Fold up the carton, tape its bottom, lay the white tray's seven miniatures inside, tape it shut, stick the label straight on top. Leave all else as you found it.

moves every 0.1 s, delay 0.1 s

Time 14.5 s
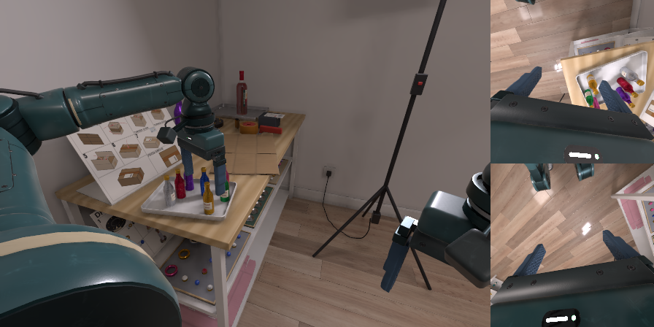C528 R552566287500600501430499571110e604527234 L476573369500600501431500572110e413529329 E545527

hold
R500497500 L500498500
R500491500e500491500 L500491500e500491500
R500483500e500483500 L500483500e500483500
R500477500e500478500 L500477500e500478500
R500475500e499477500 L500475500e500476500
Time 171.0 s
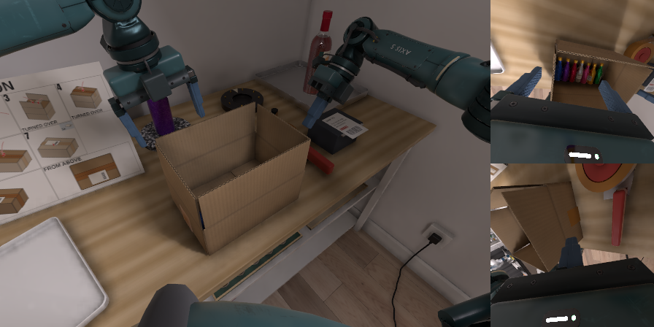C545 R534585370452582468568557546000e588542318 L466568341514599509582483555110e404525285 E485544

R491500492 L503533498500498499500
R488501492 L511522507
R478501485 L520507514
R473503481 L524501516e526498513
R473507481 L522503516e525497511
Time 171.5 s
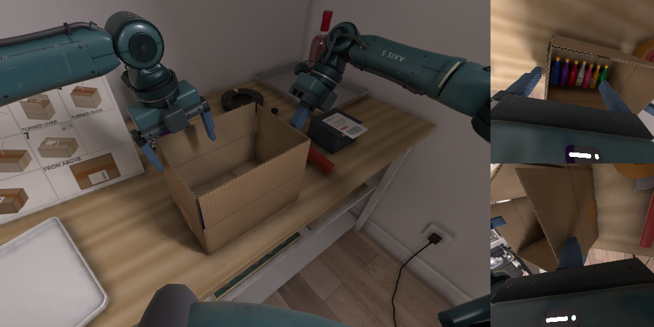C545 R524585362453582467567558547000e591543317 L471580341515598510580482557110e407531288 E485544

R474512482 L520506515501500501500e524501510
R475517483 L521509514500500501500
R480522486 L520515512499500502500
R484525488 L518520512498500504500
R489524492500499501500 L515525510497500505500
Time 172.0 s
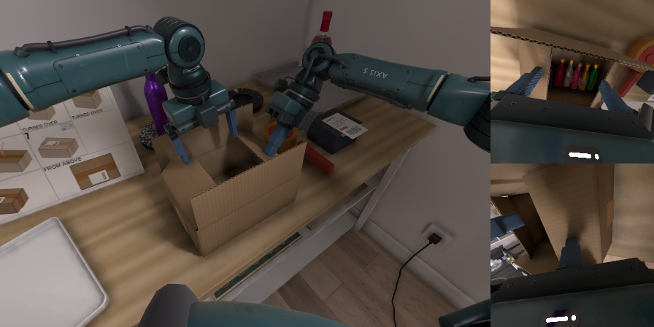C545 R511591353453582467567557547000e589546317 L481584349512599508581485557110e421532294 E485544

R494520495 L511526508496500505500
R497514497 L507526505496500505500
R499510498 L504524503497500505500
L502515501
hold
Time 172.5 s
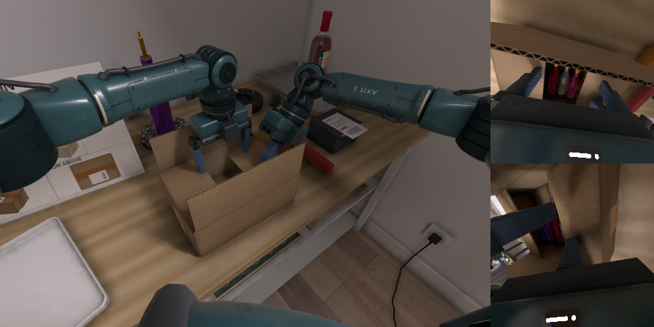C545 R508600351453582467567557547000e589550317 L488598353501600500582500557110e437539297 E485544

hold
L497501500
R501499500 L494501500
R505479502501501498500 L491501500
R511457504503501497500 L491501499
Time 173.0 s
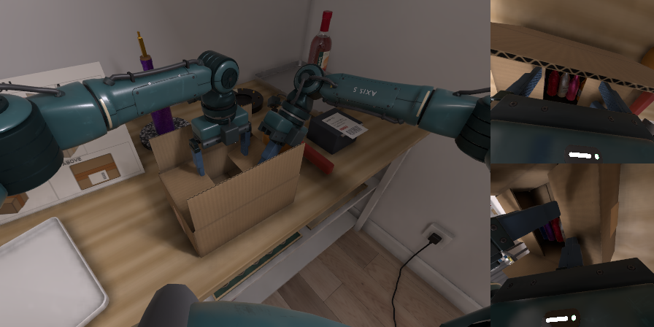C545 R508600350453582467566558547000e589550317 L487599353500600500582500557110e437540297 E485544

R515445503505501496500 L493501499
R514447496506502494500e511471494 Le496500500
R513457479506502494500e519475488
R511472461506501494500e524483483
R507488450506502494500
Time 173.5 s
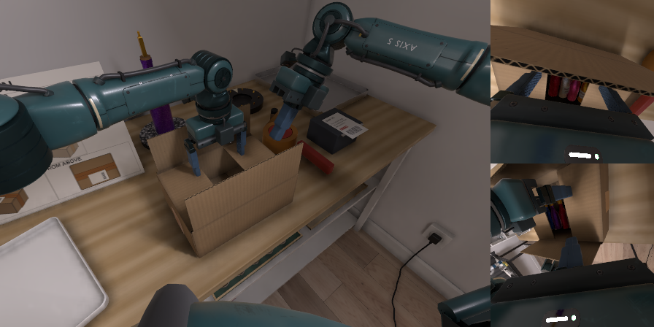C545 R515575347459588476572547550000e596537314 L485599353501600500582499558110e434539297 E485544

R501503448506502494500
R487519457504501496500
R475529472503501497500
R473521498505501500500
R476508522507503504500
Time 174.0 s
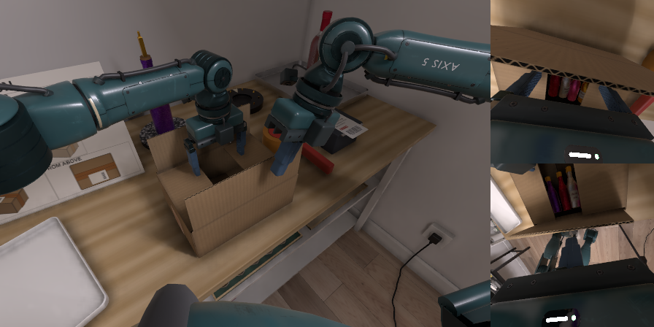C544 R511579324467594487578535552000e601536310 L485599353501600500582499558110e434539297 E485544

R478507531510505508500
R480513531514506510500e497507502
R483521528516506511500e501509499
R486527523516506510500
R490531517515507510500
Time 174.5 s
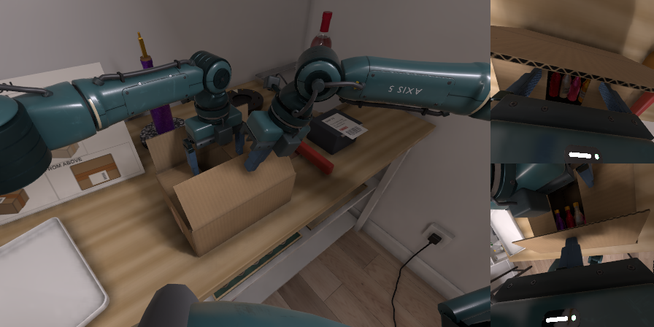C544 R500586337455589509578534552000e597539313 L484599353500600501582499558110e434539297 E485544

R495530511513506509500
R498521505508503505500
hold
L501502499499500500500
hold
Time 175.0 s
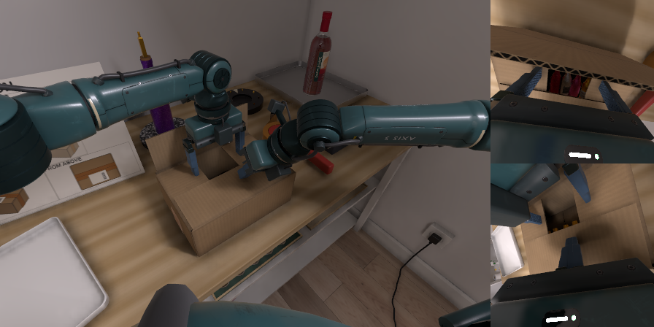C544 R497596342446579529578534553000e600546311 L484599353500600501582499558110e434539297 E485544

L501500499499500500484
L499489498
L498477498499499499473e494485498
L497470498498493495500
L497471496497487491484
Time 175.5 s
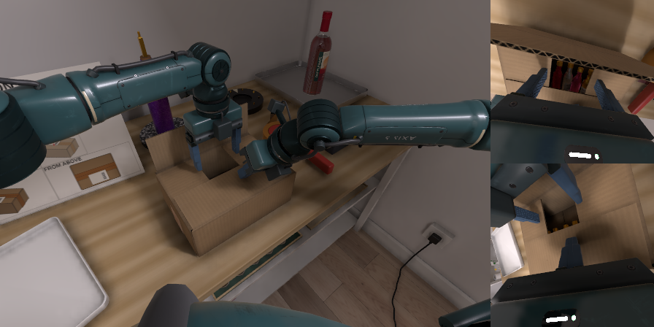C544 R497596342446579529578534553000e600545311 L484596352500600500582500558090e433536297 E485544

L494473494495482488500
L491475492494478485500
L487479489494476483500e458501488
L484483487494475483500e454502484
L482487486494476484500
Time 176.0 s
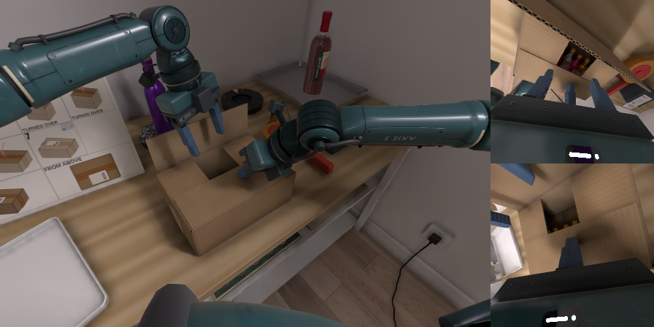C544 R497596342446579529578534553000e600546311 L480579348526597496554489583070e417534293 E485544

L481489486494477484500
L479491488494477483500
L477491491494476483500
L476493499494476484500
L477495508494477484500e475511477
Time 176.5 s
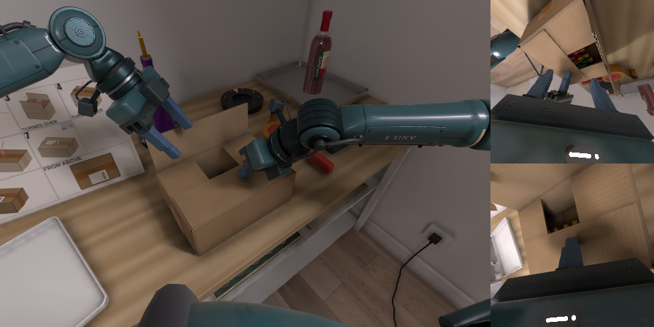C544 R497596342446579529578534553000e600545311 L470573341552585504513488599070e393539280 E485544

L481504515494480486500e485511485
L487513518496485489500e493514492
L493523512498492494500e498515497
L499527503499497498500e498513496
L508519489
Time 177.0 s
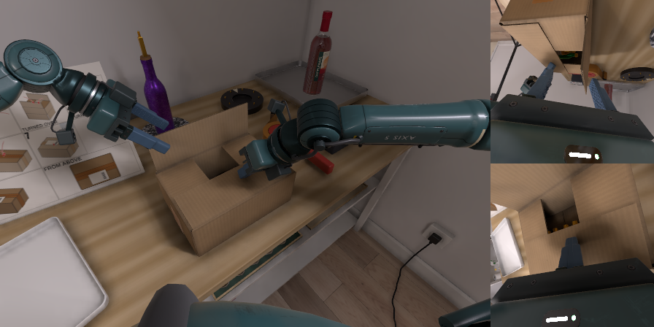C544 R497596342446579529578534553000e600545311 L460574347568571518475499597070e385546272 E485544

L516508479
L518508476
L518515476
L516524478
L514531481e498509496
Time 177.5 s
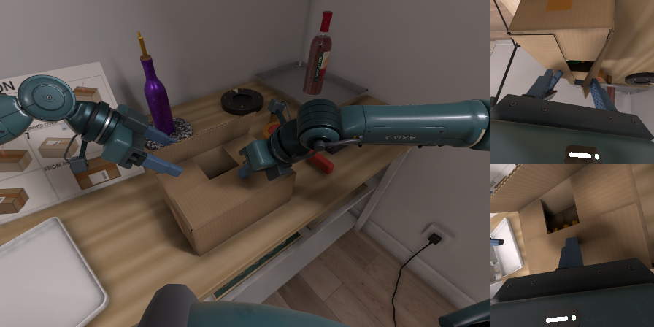C544 R497596342446579529578534553000e600546311 L467583338568570521473498596071e382549268 E485544

L509533487
L504531493
L501524498
L500515500
hold
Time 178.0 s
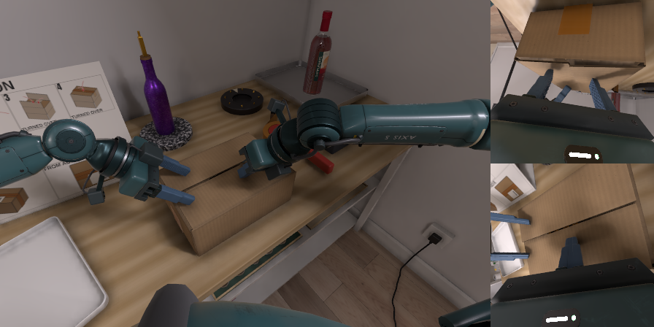C544 R497596342446579529578534553000e600545311 L471595332569570520474499596070e382554267 E485544

hold
R509485509498500496516
R518467518496500493533
R528469530494499489500
R535485539493498486539e495483503
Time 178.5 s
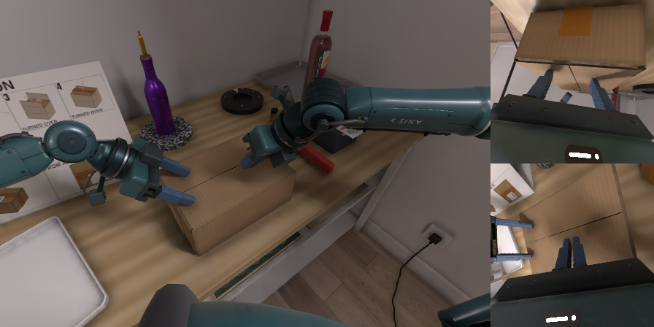C544 R500588345450582527579531552010e601541310 L471595332569570519474500596070e382554267 E485544

R538497545493497485500
R538503545493498485532
R539508546492498485500
R539511545493498484500
R539516542493498484500
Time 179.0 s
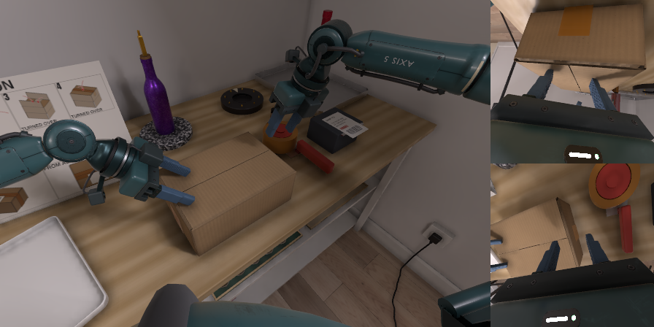C544 R518585366470594515583518552050e594536315 L471595332569570519474500596070e382554267 E485544

R539522540493498485500
R536533532494498487500
R532540524496499488500
R519528513
R506511505500500497500
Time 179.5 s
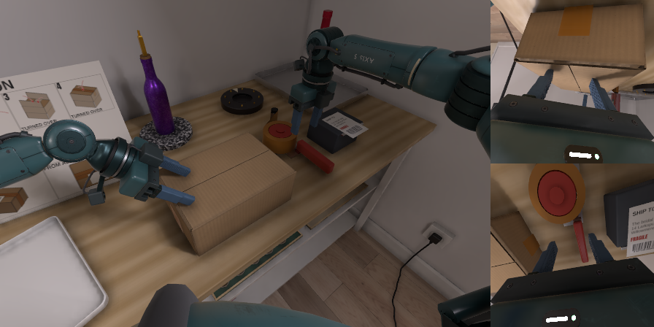C544 R540599387497600500584502554060e579540322 L471595332569570519474500596070e382554267 E485544

hold
hold
hold
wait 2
R500502501
hold
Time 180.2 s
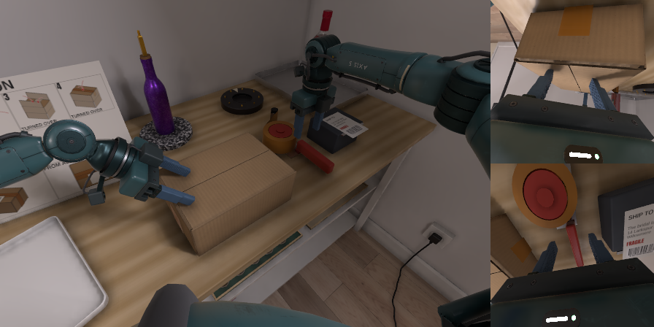C544 R542602388500600500584500554060e578541323 L471595332569570519474500596070e382554267 E485544

hold
R500501500
hold
R500511500500500500492
R498529500
R498538501500500500485
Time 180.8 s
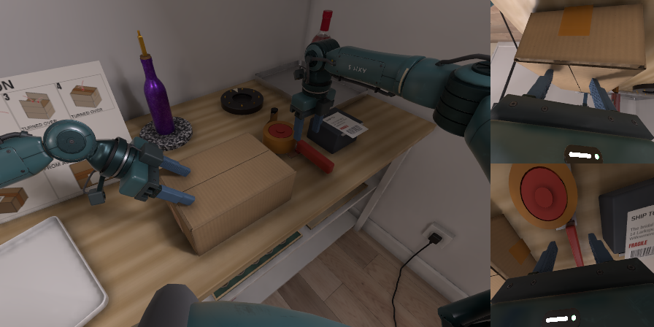C544 R542606388500600500584500554055e578542323 L471595332569570519474500596070e382554267 E485544

R499534501
R499526500500500500491
R499521500
R500513501
R500507500
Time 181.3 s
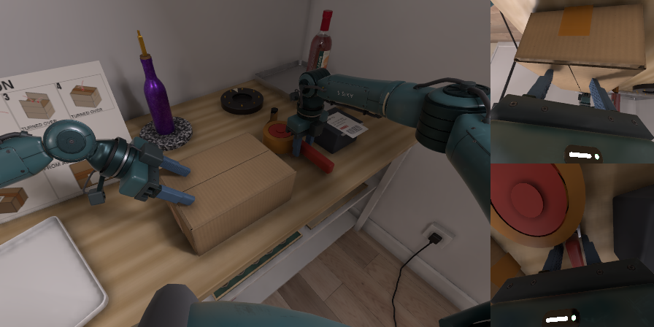C544 R541621388500600500584500554035e575549323 L471595332569570519474500596070e382554267 E485544

hold
R500500501
R500500501500500500464
hold
hold
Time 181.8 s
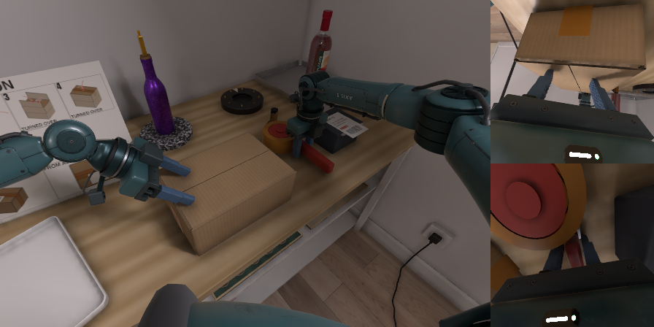C544 R541622388500600500584500554029e575550323 L471595332569570519474500596070e382554267 E485544

hold
hold
hold
R500496501
R500487501
R500483501
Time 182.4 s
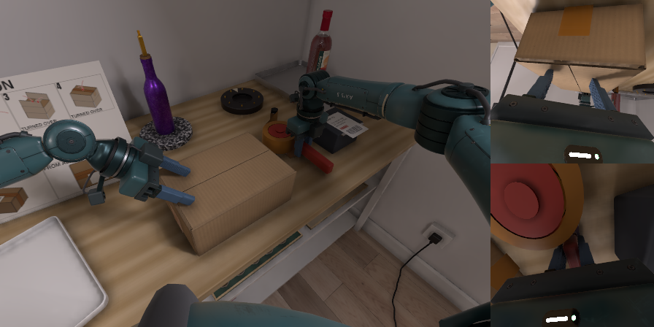C544 R541621388501600499584500554022e575550323 L471595332569570519474500596070e382554266 E485544

R499488501
R500496501
hold
hold
R498486501503497503500e509489499
R497473501506495505500
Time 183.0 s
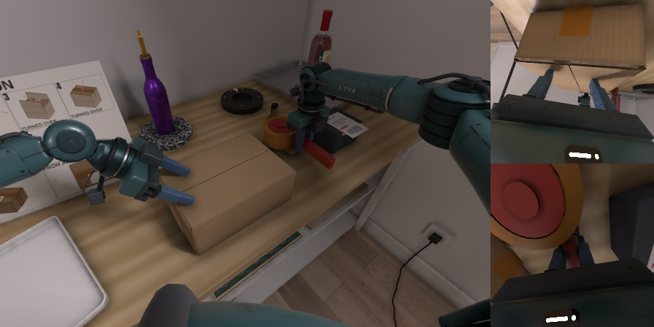C544 R541617388501600499584500554022e576548323 L471595332569570519474500596070e382554266 E485544

R496467501507498507500
R495469501507503510500
R494467503509512517500
R494467503509520523500
R493467503507523527500
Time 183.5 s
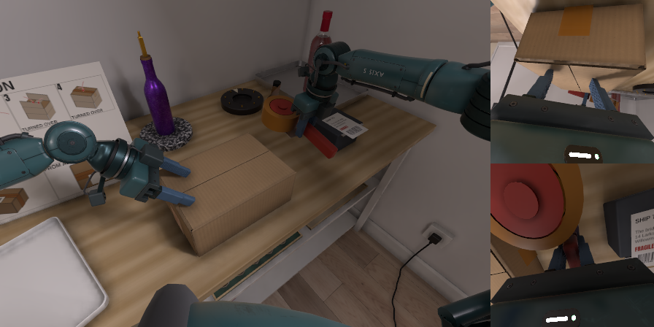C544 R539601388485598513586507551022e589541318 L471595332569570519474500596070e382554266 E485544

R492467503505524529500
R494466504503524529500
R495466504502523529500
R495466503500522530500
R495465502498522530500
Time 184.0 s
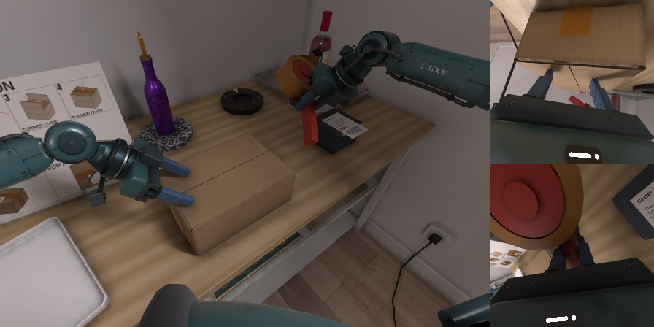C544 R536582390448577537585551512022e605542306 L471595332569570519474500596070e382554266 E485544

R496464503496521530500
R496464503495519531500
R497464502495517531500
R497464502494516531500
R497464502493515531500
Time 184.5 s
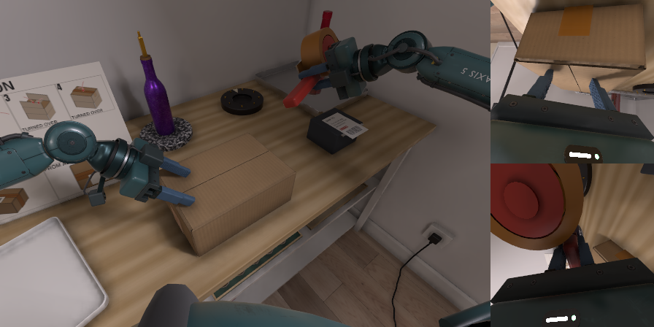C544 R534563391430544556540589479022e614543297 L471595332569570519474500596070e382554266 E485544

R497464501492513532500
R497464500491511533500
R496469498490509532500
R493488492487508530500
R491510488482506528500
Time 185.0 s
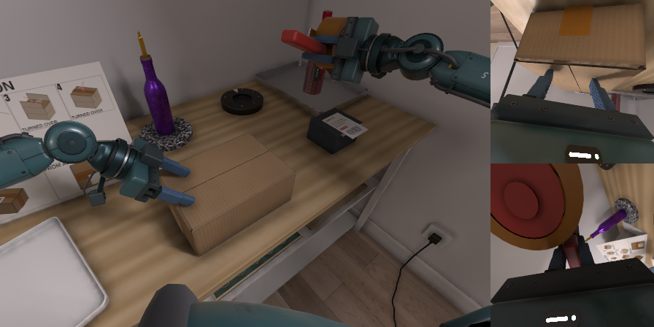C544 R532544390427510568475588459022e617543293 L471595332569570519474500596070e382554266 E485544

R492521488479506529500
R494527489478506528500
R496527491478507527500
R497528493478508528500
R496528493478508528500
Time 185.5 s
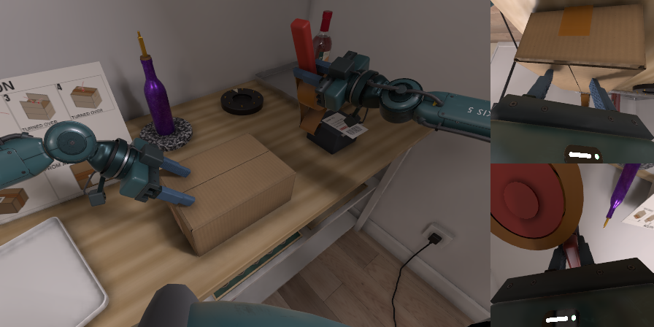C544 R529553385433501574434545440022e619546290 L471595332569570519474500596070e382554266 E485544

R497528492479508527500
R498516495488505516500
R499505499
R500500501
R500500501500500499500
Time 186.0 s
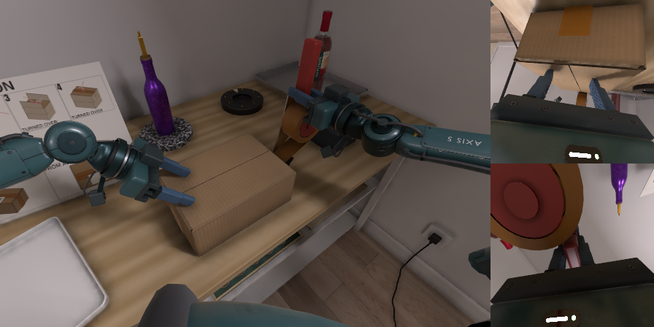C544 R528565381442499582419493442022e618552290 L471595332569570519474500596070e382554266 E485544

hold
R500500500500500500500
R500500500
R499500500
R492501494501501498500
R486502488502501497500
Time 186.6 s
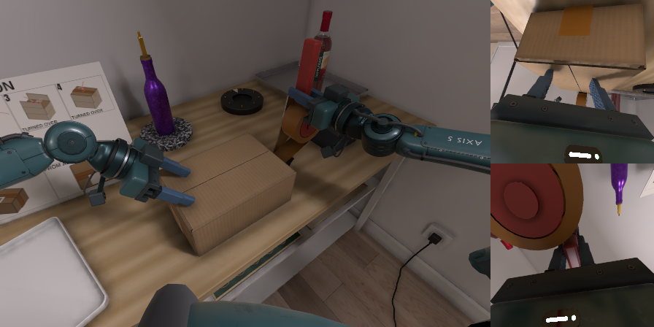C544 R528565381442500582419493442022e618552290 L471595332569570519474500596070e382554266 E485544

R486501489
R489500493
R492499495e496498505
R493499496
R494500497
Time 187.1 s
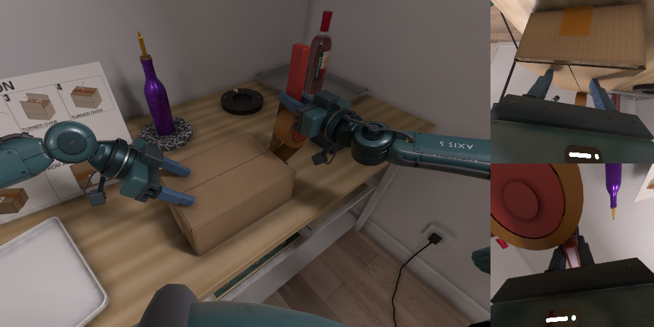C544 R522566376443500582418497443022e616552292 L471595332569570519474500596070e382554266 E485544

hold
hold
hold
R497491498499500501500
R496481498
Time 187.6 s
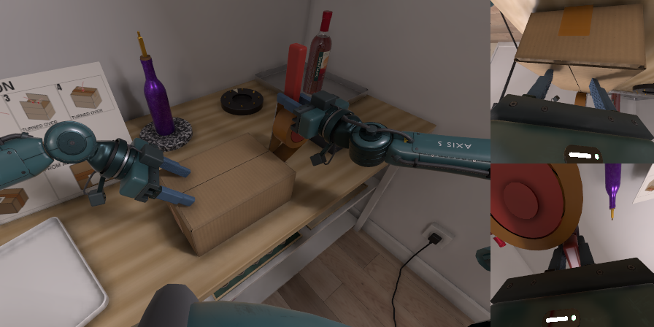C544 R521566376443500582418499443022e616552293 L471595332569570519474500596070e382554266 E485544

R495477498500499500500
R495478498500499500500
R496480498500500501500
R496483498500500501500
R495485497
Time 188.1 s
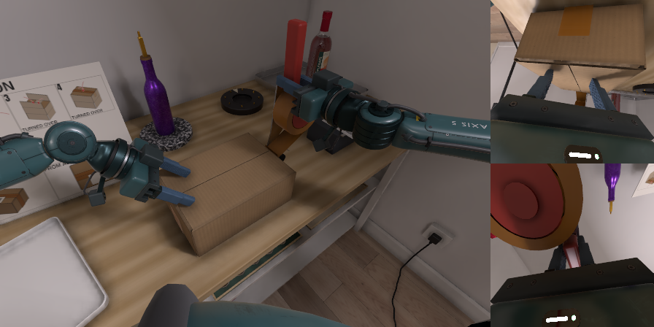C544 R520555375443500582418503443022e616548293 L471595332569570519474500596070e382554266 E485544

R493487496500500500500
R490492494500500500500
R489498493500499500500
R489501493500499499500
R489503494500499499500
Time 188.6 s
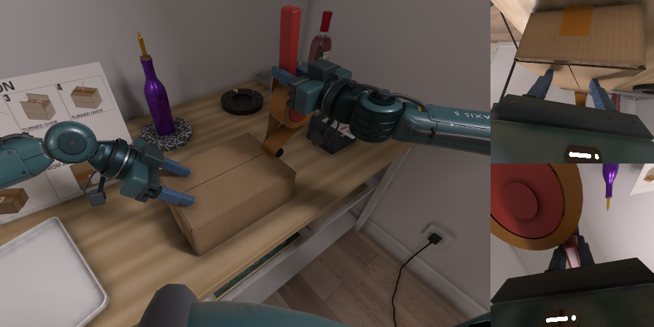C544 R516550372444499583418508444022e615546295 L471595332569570519474500596070e382554267 E485544

R488503493499499500500e494499507
R488503493498499501500e496499506
Re495499505
R495504497
hold
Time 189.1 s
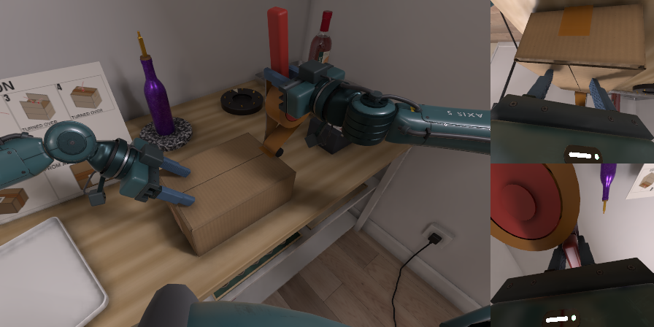C544 R513549370444499583418513444022e614545297 L471595332569570519474500596070e382554267 E485544

hold
R509504507496499505500
R520504516494499507500
R527506520494500506500
R526508519496500505500
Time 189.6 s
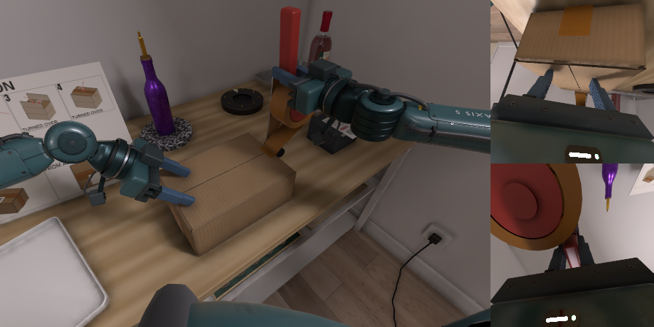C544 R518550374442500582418504443022e616545294 L471595332569570519474500596070e382554267 E485544

R521516515498501504500
R514525509497501504500
R506526504
R501521501499500501500
R498517499
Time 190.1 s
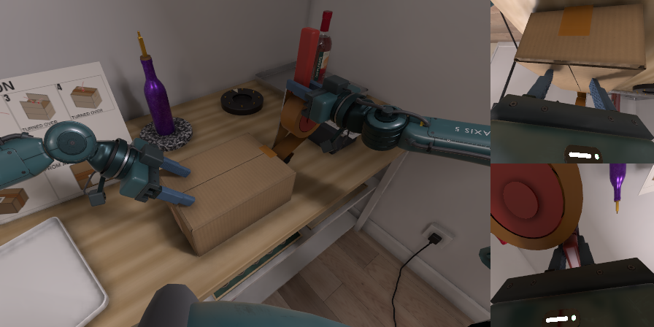C544 R526561379443500582418496443022e618549290 L471595332569570519474500596070e382554266 E485544

R496514498
R493507496
R491501494
R490498493501500499500
R490497494
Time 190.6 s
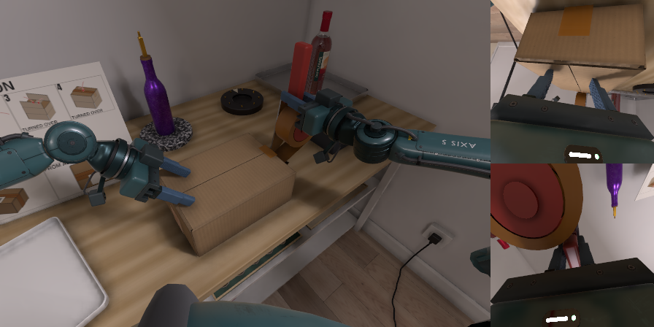C544 R523566377443500582418496443022e617552292 L471595332569570519474500596070e382554266 E485544

R494498496
hold
hold
hold
R497492499
R496484499499500501500e499491503
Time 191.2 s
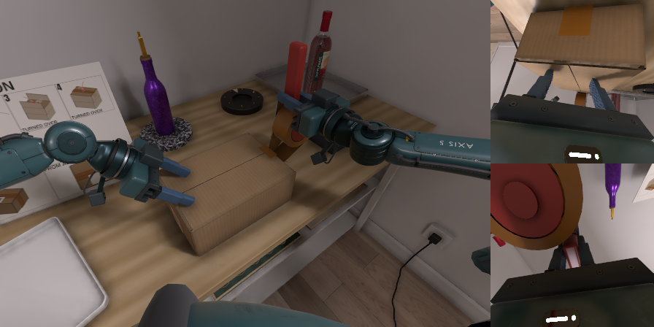C544 R521565376443500582418499443022e616552292 L471595332569570519474500596070e382554266 E485544

R495481498
R495482498499500501500
R495483498499499501500
R496484498499499501500
R497490498
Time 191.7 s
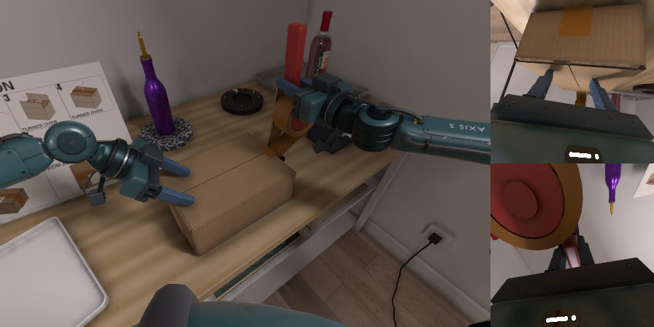C544 R520556375443500582418502443022e616548293 L471595332569570519474500596070e382554266 E485544

R498496499499500502500
hold
hold
R507507506
R515515511
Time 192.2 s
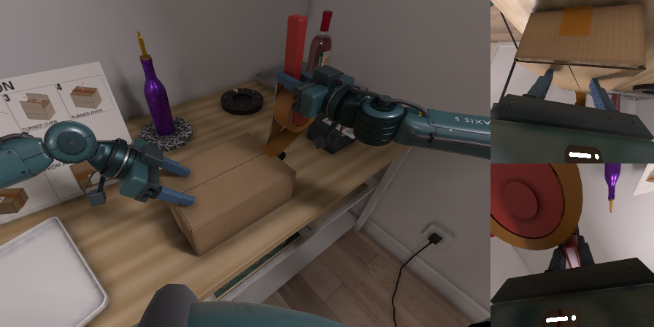C544 R520554375443500582418502443022e616547293 L471595332569570519474500596070e382554266 E485544

R512524508500500500500
R502528501501500498500
R494519497
R491506495
R490499493501500499500
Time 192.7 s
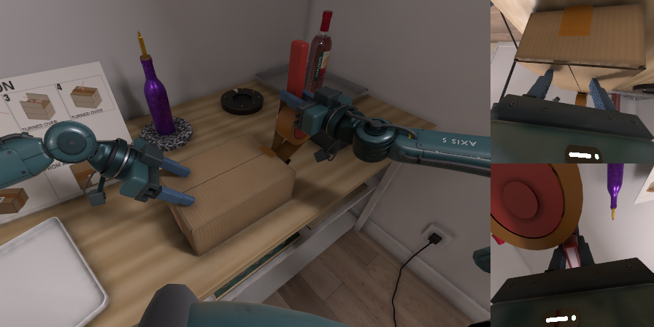C544 R522565376443500582418502443022e617552292 L471595332569570519474500596070e382554266 E485544

R490499493
R490499494501500499500e497499505
R490499494e497498505
R492499495
hold
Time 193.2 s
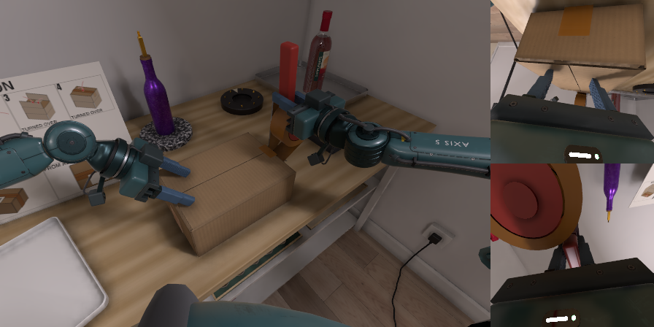C544 R518564373443500582418507444022e615551294 L471595332569570519474500596070e382554266 E485544

hold
hold
R497493499
R497486499
R497482499
R497482499
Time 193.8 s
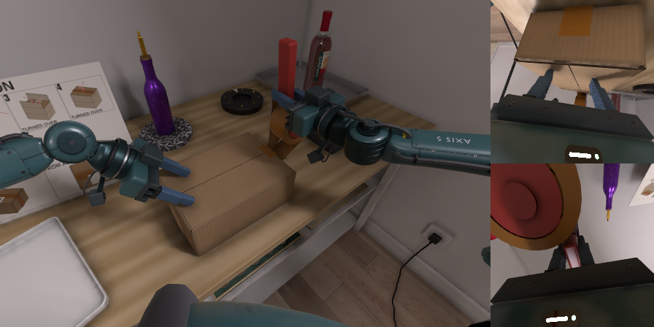C545 R517562373443500582418507444022e615550294 L471595332569570519474500596070e382554266 E485544

R497482499
R497484499
R496490498
hold
hold
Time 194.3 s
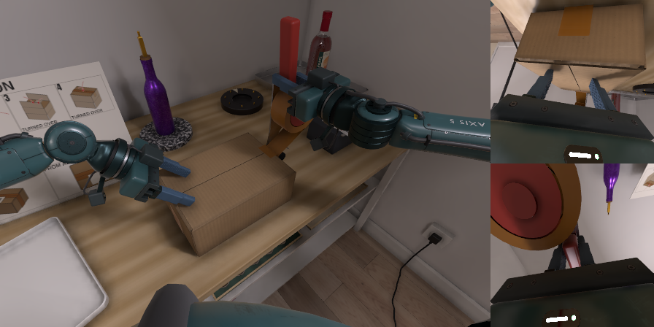C544 R517553373443500582418507444022e616548294 L471595332569570519474500596070e382554266 E485544

hold
R497493499
R497488499
R494488496498500502500
R490492494500500500500
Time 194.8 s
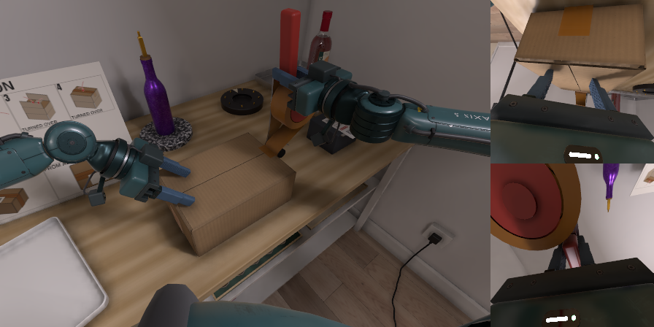C544 R517551373443500582418506443022e616547294 L471595332569570519474500596070e382554266 E485544

R489497494
R489499493500499500500
R489502493499499500500
R491504494500500499500
R494504497
